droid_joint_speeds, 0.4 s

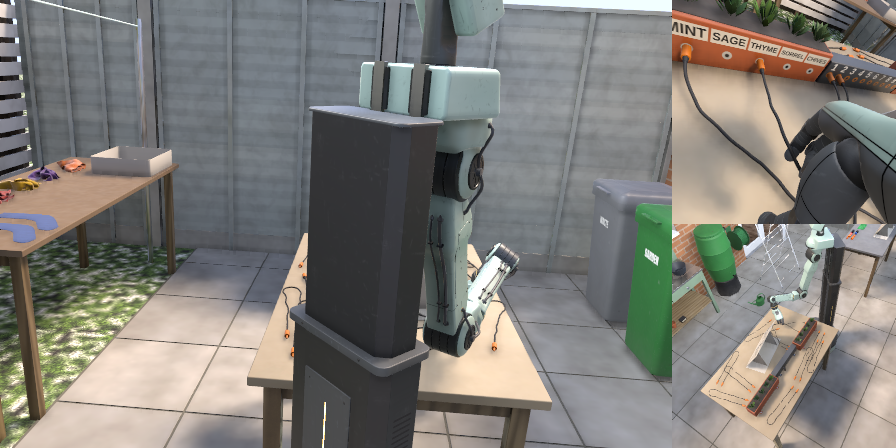R joints -16 12 97 33 -108 -69, 457 214 56, -10 -14 -99, -15 98 -12, 44, tips 19 13 146, 20 99 146, 8 52 89, -13 48 79. Torso joints 693. Base. Camera -731 -655 803, 62 73 -30, 77 -63 5

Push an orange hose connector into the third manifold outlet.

[-0.01, 0.30, -0.44, 0.15, 0.16, -0.03, 0.81, 0.006, 0.035, -0.034, 0.006, -0.034, -0.027, 0.000, 0.000, 0.000, 0.000, 0.000, 0.000, 0.000, 0.000, 0.000, 0.000]
